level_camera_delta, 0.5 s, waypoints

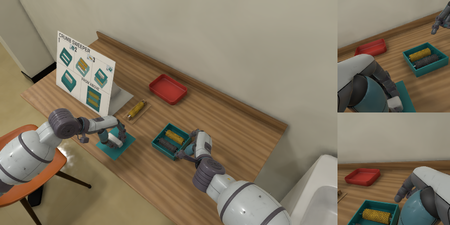R -2 881 503, -54 73 42, 58 -4 82, 57, tips 21 3 154, 21 105 155, 8 55 93. L -285 888 532, 21 97 -16, -62 1 -78, 19, tips 21 -37 153, 30 -76 154, 6 -77 155. Camera 972, -7 80 60, 100 8 0

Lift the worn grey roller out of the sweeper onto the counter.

R482492506468502469476t500517500i501480500m500500501 L500500500500500500484t502483495i500512496m500505498
